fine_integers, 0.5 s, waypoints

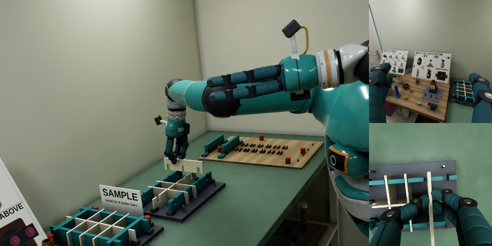R 437 -494 914, 9 -18 -98, -78 -63 4, 0, tips 0 -8 144, 12 8 146, -12 7 146. L 512 169 1260, 86 -50 -7, -51 -86 -8, 126, tips 0 75 145, 12 -74 147, -12 -74 147. Base. Camera 789 851 1394, -27 -93 -25, -94 31 -11
43736,-49449,91432,27179,-12939,2424,0,0,-847,14401,1151,758,14612,-1152,725,14625,51187,16949,126011,20021,-6308,19129,12610,0,7515,14544,1151,-7408,14653,-1152,-7408,14653,0,0,0

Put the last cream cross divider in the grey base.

44460,-48999,90250,27275,-12759,2515,0,0,1315,13136,1152,-977,13755,-1151,-1106,13672,51187,16935,126028,20017,-6310,19126,12610,0,7516,14543,1152,-7410,14652,-1152,-7410,14652,-3,-2,0
